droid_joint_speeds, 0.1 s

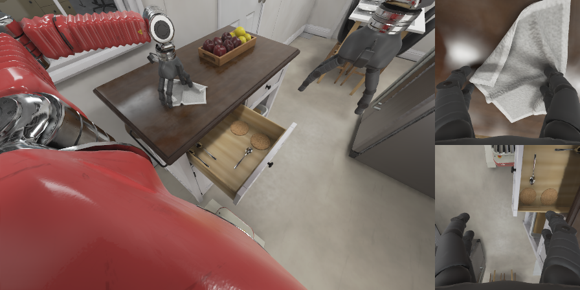R joints 106 11 -87 76 100 -98 -24, 544 1 1061, 0 0 -100, 0 100 0, 126, tips 18 -74 147, 18 74 147, -18 74 147, -18 -74 147. L joints 100 88 -99 113 -93 87 35, 393 495 921, 2 3 -100, 98 18 2, 126, tips 19 71 147, 18 -71 147, -18 -72 147, -18 71 146. Torso joints 411. Camera 92 43 1320, 42 33 -84, 62 -79 0

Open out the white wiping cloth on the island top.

[0.00, 0.00, 0.00, -0.01, 0.00, 0.00, 0.00, 0.00, 0.000, 0.000, 0.000, 0.000, 0.000, 0.000, 0.000, 0.000, 0.000, 0.000, 0.000, 0.000, -0.01, -0.04, 0.00, -0.05, 0.00, -0.01, -0.01, 0.00, 0.000, 0.000, 0.000, 0.000, 0.000, 0.000, 0.000, 0.000, 0.000, 0.000, 0.000, 0.000, 0.000]
